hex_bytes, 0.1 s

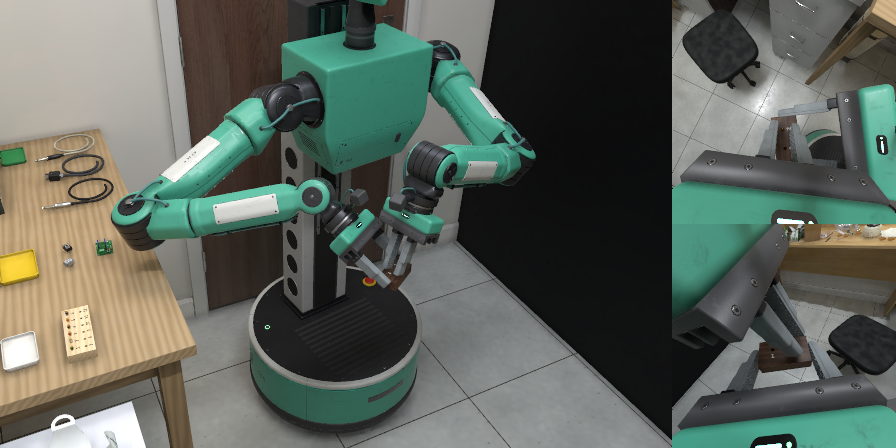R 135 796 992, 74 53 -42, -49 -1 -87, 70. L 136 771 974, -27 93 -25, -68 0 73, 18. Camera 906, 2 57 82, 100 -3 0

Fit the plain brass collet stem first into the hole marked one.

8008008008008008007517F07FF81E800800800D53
